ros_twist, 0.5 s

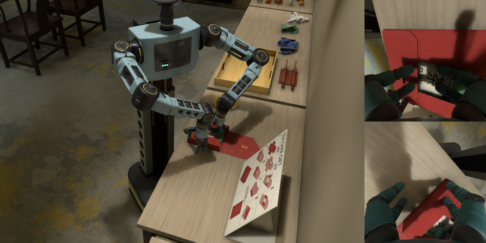R 351 10 44, -19 -6 -98, -98 11 18, 78, tips 19 -47 131, 19 47 131, -19 46 131, -19 -47 131. L 288 127 31, -26 -22 -94, 72 61 -34, 36, tips 19 27 111, 19 -26 110, -19 -26 111, -19 26 110. Base. Camera 1360 -660 1157, -67 39 -63, 48 87 2

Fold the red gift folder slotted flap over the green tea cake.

right_twist: {linear: {x: -0.001, y: 0.000, z: -0.005}, angular: {x: 0.00, y: 0.00, z: -0.02}}
right_gripper: {position: 0.077}
right_thumb: {thumb_x: 0.000, thumb_y: 0.000, thumb_z: 0.000}
right_index: {index_x: 0.000, index_y: 0.000, index_z: 0.000}
right_middle: {middle_x: 0.000, middle_y: 0.000, middle_z: 0.000}
right_ring: {ring_x: 0.000, ring_y: 0.000, ring_z: 0.000}
left_twist: {linear: {x: 0.036, y: 0.027, z: 0.039}, angular: {x: 0.00, y: 0.00, z: 0.00}}
left_gripper: {position: 0.036}
left_thumb: {thumb_x: 0.000, thumb_y: 0.000, thumb_z: 0.000}
left_index: {index_x: 0.000, index_y: 0.000, index_z: 0.000}
left_middle: {middle_x: 0.000, middle_y: 0.000, middle_z: 0.000}
left_ring: {ring_x: 0.000, ring_y: 0.000, ring_z: 0.000}
cmd_vel: {linear: {x: 0.000, y: 0.000}, angular: {z: 0.000}}
